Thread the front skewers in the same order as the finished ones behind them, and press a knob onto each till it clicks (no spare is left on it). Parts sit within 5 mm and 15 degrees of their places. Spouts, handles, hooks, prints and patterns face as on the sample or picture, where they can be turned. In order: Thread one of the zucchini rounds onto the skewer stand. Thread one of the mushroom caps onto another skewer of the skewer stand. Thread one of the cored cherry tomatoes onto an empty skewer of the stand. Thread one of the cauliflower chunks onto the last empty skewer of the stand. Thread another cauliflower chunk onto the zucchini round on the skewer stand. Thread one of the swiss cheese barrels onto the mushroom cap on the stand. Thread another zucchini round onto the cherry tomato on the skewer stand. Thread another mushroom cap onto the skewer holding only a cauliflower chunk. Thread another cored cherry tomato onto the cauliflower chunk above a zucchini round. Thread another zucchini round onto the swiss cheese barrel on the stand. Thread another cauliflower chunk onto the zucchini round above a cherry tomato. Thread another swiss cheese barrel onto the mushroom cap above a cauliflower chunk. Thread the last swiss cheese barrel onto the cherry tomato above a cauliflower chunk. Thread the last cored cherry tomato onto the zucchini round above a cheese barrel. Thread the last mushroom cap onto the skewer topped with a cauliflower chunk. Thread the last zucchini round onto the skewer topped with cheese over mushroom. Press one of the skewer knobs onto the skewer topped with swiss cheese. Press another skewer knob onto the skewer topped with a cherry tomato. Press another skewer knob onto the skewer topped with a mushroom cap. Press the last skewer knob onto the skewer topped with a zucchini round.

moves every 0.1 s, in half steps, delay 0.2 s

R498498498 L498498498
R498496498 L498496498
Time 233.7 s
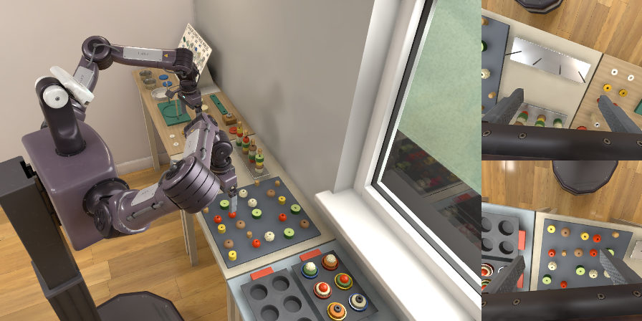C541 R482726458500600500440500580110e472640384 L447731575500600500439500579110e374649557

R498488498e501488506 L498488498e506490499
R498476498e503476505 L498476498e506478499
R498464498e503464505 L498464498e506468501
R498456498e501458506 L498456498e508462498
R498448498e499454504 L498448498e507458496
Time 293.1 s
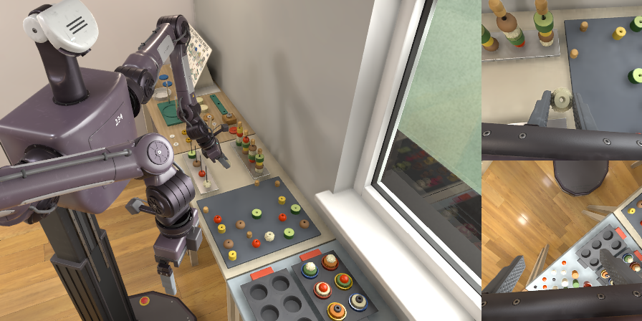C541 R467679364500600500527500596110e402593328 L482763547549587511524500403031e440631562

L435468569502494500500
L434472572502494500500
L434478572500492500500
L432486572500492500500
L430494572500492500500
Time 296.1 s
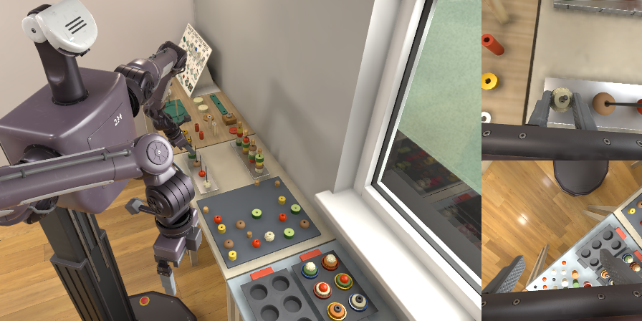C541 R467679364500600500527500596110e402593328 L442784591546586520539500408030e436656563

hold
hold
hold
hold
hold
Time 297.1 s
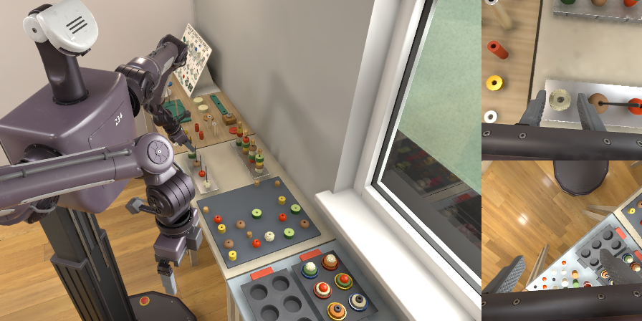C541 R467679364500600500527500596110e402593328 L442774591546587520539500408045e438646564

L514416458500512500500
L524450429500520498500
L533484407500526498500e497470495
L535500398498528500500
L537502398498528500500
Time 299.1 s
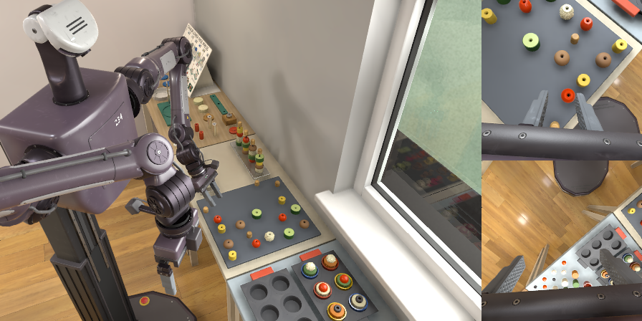C541 R467679364500600500527500596110e402593328 L477773493543587475450501413039e441655562

L515530448498514500500
L506514472500508500500
L500502492
hold
hold
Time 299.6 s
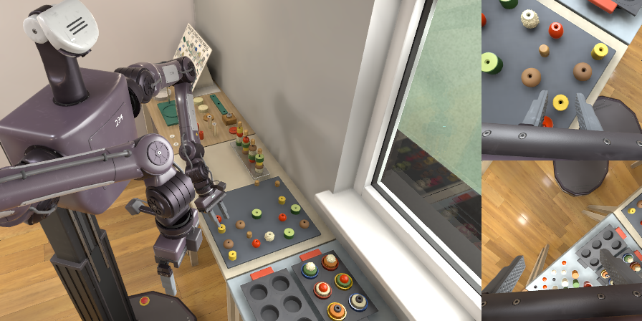C541 R467679364500600500527500596110e402593328 L481780481540587470440500420039e443667558

hold
L496520499
L494540499500500500495
L494540499
L496532499
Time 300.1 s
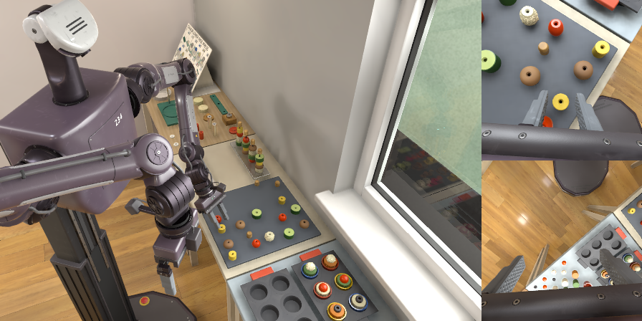C541 R467679364500600500527500596110e402593328 L480783481540587470440500420039e443668558

L496520499
L498510500
L498504500500500500495
hold
L498498500500500500495
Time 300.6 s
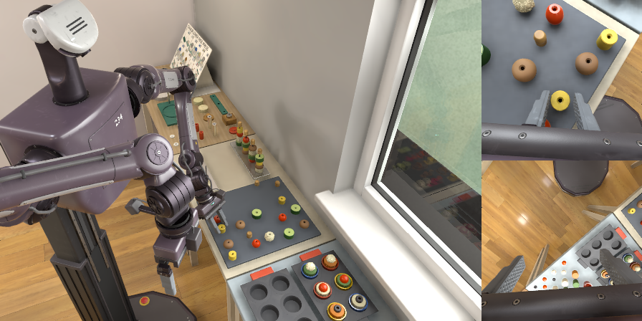C541 R467679364500600500527500596110e402593328 L480790481540587470440500420029e442674555

hold
L500498498500500500495
hold
L498494500500498498495
L496472509
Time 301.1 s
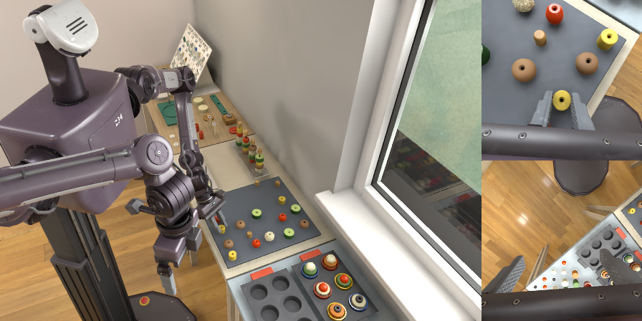C541 R467679364500600500527500596110e402593328 L480790481540587470440500420026e442674555

L492448518500494500500
L485428536500488500505
L479418554500482500500
L476422569500478500500
L473432582500474500500
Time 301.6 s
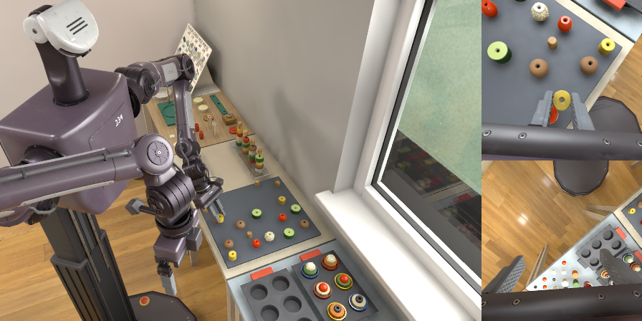C541 R467679364500600500527500596110e402593328 L478777487542587473446500416025e442665559

L470444590500472500500
L469454595500470500500
L466460599500468500500
L465464602502466498500e493436495
L465470602502466498500
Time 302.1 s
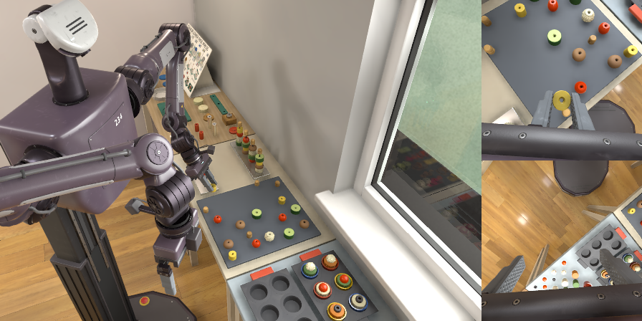C541 R467679364500600500527500596110e402593328 L471761511547587484470499405025e441638563

L465476602500468500500
L463484604500468500500
L465488604502466500500
L463494604500466500500
L461498605500466500500
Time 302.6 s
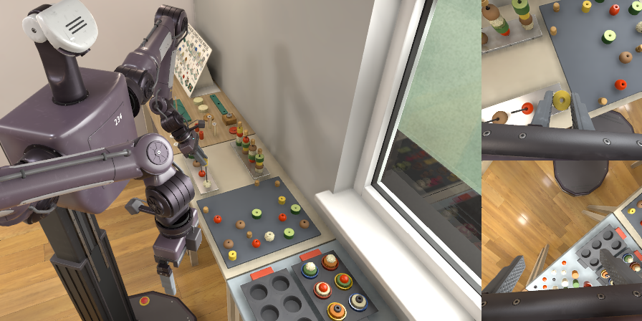C541 R467679364500600500527500596110e402593328 L460754543550587502505500400025e440623560

L461504603502466500500
L462510600502468500500
L469510582500474500500
L478508560500480500500
L486504532502488500500
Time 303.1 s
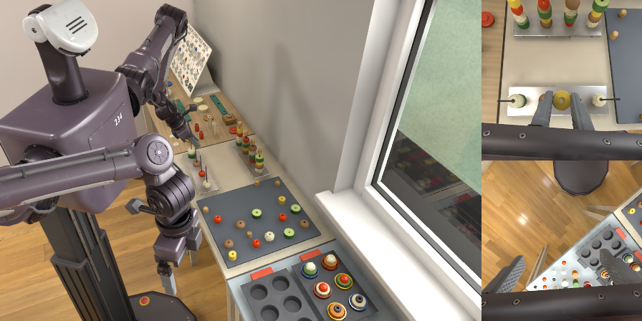C541 R467679364500600500527500596110e402593328 L451756571547587517534499406025e440624561

hold
hold
hold
hold
hold
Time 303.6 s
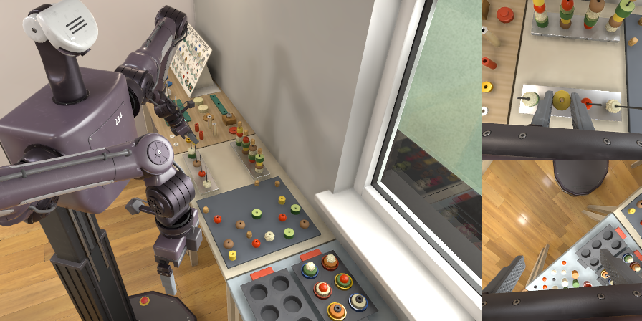C541 R467679364500600500527500596110e402593328 L449757575546586520539500408025e440625561

L496510499
L495520497
L497524497
L498526498
L498540498
L500556498
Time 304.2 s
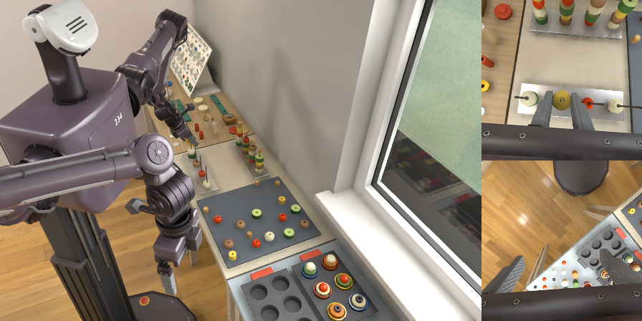C541 R467679364500600500527500596110e402593328 L449761575546586520539500408025e439630562

L500566498
L499568496
L499568496
L500564498
L499546496
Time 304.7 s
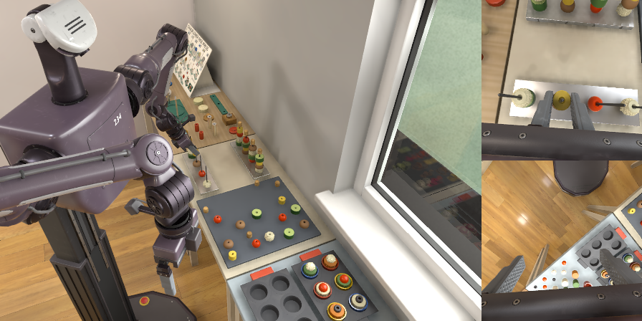C541 R467679364500600500527500596110e402593328 L449776575547586520539500408025e438646563

L499526496498500500514
L499514496
hold
hold
hold
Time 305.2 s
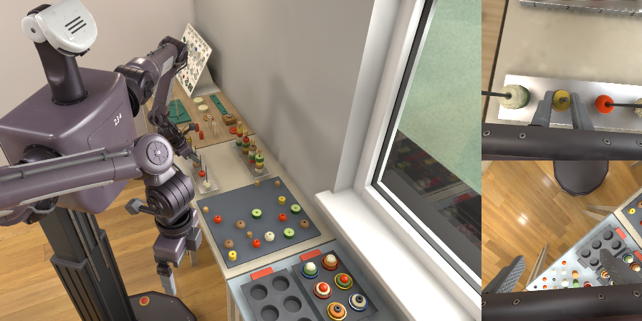C541 R467679364500600500527500596110e402593328 L449784575547586520539500408025e438652563

hold
hold
hold
hold
hold
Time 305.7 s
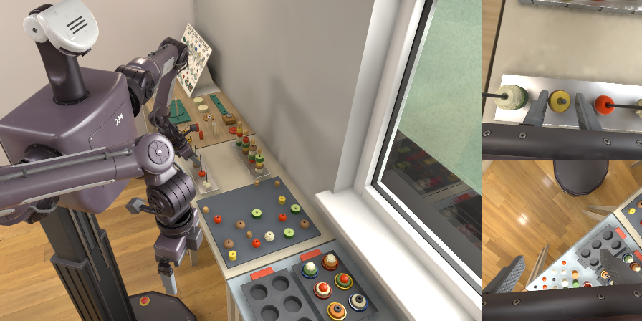C541 R467679364500600500527500596110e402593328 L449785575546587519539499408039e438653563

L498498500
L498494500502500500511
L498472500
L498444498500500500500
L498420498
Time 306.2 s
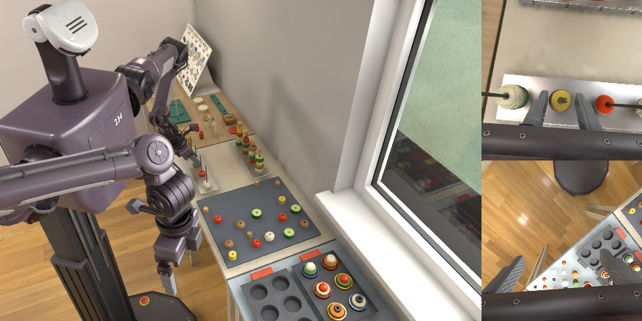C541 R467679364500600500527500596110e402593328 L449784575546586520539500408039e438650563

L501404494
L512404481500502500500
L529416465500506500500
L547442445500510500500e495432485
L559470430500512498500
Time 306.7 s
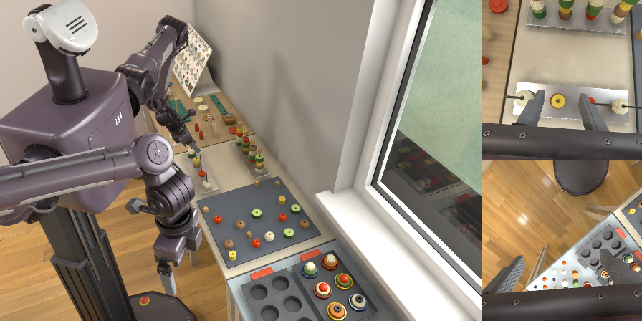C541 R467679364500600500527500596110e402593328 L450763573546587520539500408050e440631562

L565490423498514498500
L565500421498514500500
L565502423500514500500
L567500420500514500500
L567500420500512500500
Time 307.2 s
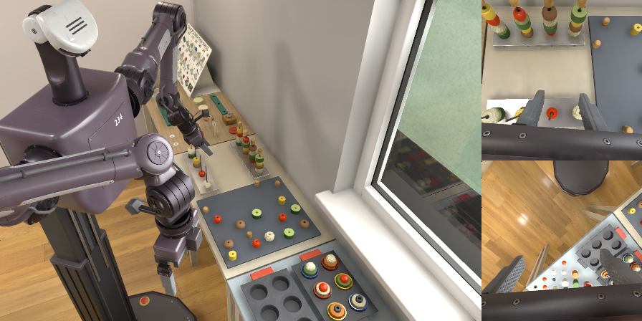C541 R467679364500600500527500596110e402593328 L467755554548587514528500404050e439621560

L566504418500512500500
L563510421500514500500
L563518423500514500500
L562528427500512500500
L560538428500512500500
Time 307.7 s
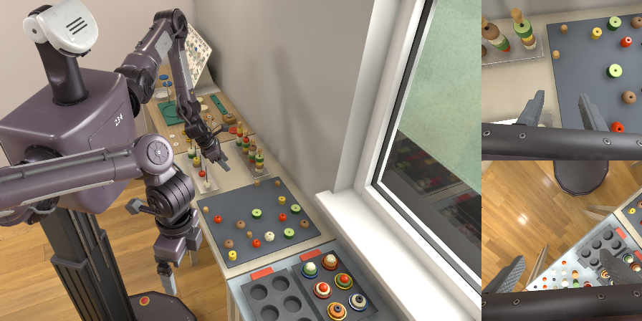C541 R467679364500600500527500596110e402593328 L488758530549587507514500401050e439632562

L557548431500512498500
L555554433500510498500
L552556436500510500500
L550554436500512500500
L542544448500510500500
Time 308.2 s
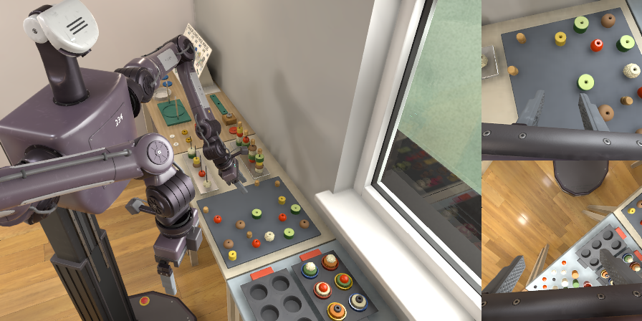C541 R467679364500600500527500596110e402593328 L503769513550586502504500400050e443653561

L530532461500506500500
L514516479
L501504494
hold
hold
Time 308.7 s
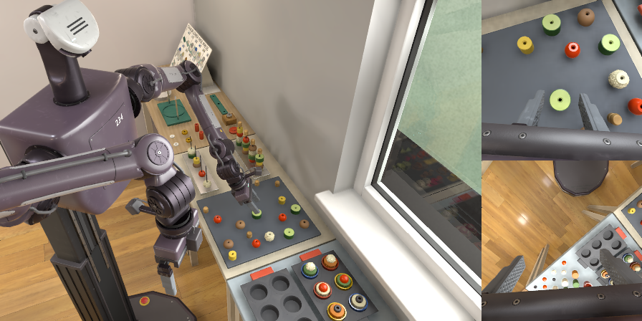C541 R467679364500600500527500596110e402593328 L514780501550587499497501400050e447671555

L500518500
L502538500500500500495e509524484
L500540498
L500530498500500498495
L496520499
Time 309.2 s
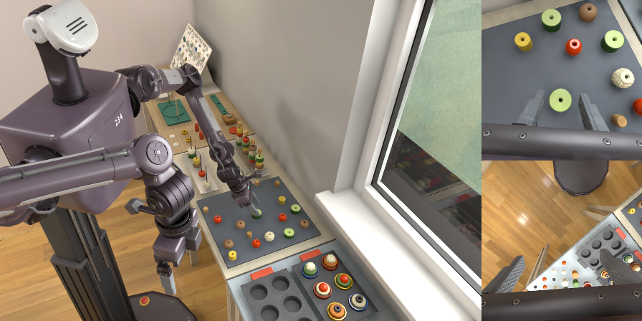C541 R467679364500600500527500596110e402593328 L514785501550587499497500400050e448673553

L496510501500500500495
hold
hold
L500498498500500500495
L500498498500500500495
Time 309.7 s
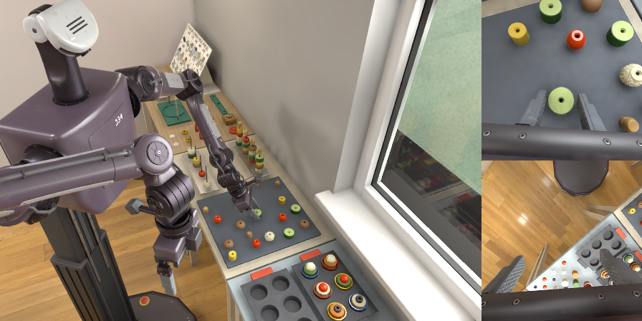C541 R467679364500600500527500596110e402593328 L514790501550587498497500400042e448677551

L498498498500500500495
hold
L498498500500500500495
L498498500500500500504
hold
hold
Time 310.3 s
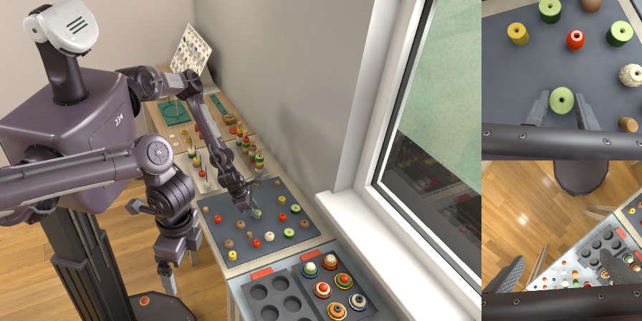C541 R467679364500600500527500596110e402593328 L514790501550587498497500400035e449677551

L493474506
L483448514500498498500
L466434532500494498500
L452432545500490500500
L442438555500488500500
L437446561500486500500
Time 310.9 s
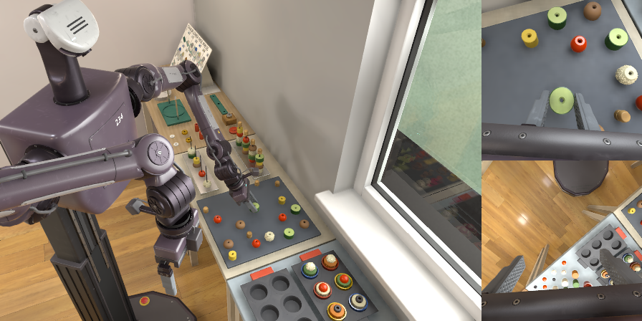C541 R467679364500600500527500596110e402593328 L510781504550586499499500400035e446668556

L434452563500486500500
L432456566500486500500
L430458566500484500500
L430460566500484500500
L430462566500486500500
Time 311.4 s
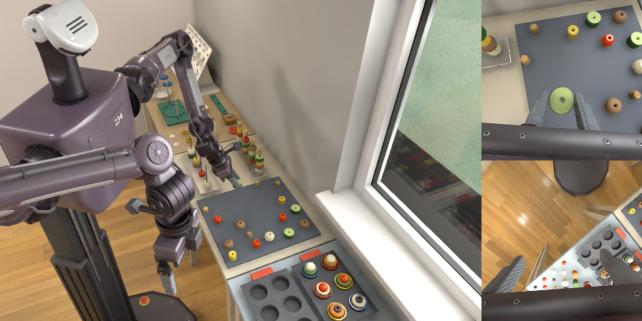C541 R467679364500600500527500596110e402593328 L493766522550587506512500401035e441643563

L428466567500486500500
L427472569502484500500
L427478569502484500500
L425490571500484500500
L427500571500484500500
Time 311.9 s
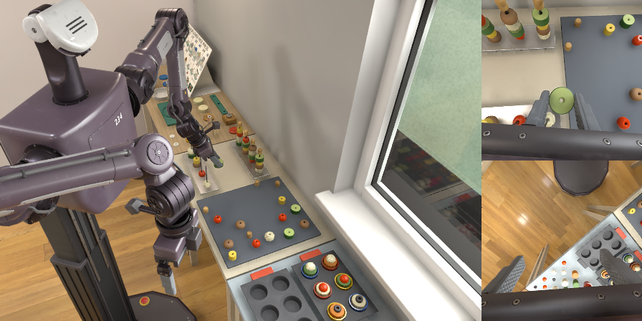C541 R467679364500600500527500596110e402593328 L474756541548587513526500404035e440624561

L439506558500488500500
L455510540502492500500
L476508520502494500500
L491502504
L498498498
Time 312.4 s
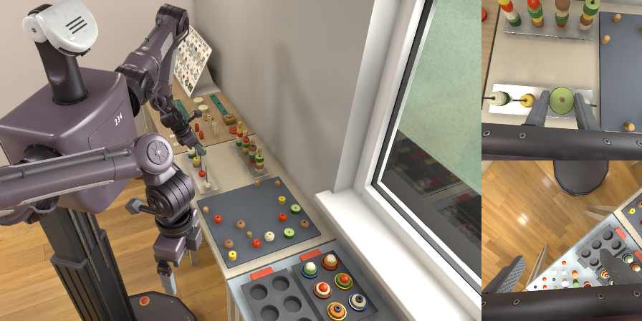C541 R467679364500600500527500596110e402593328 L456757558546587519539500408035e441624560

hold
hold
hold
L498508498
L498520498
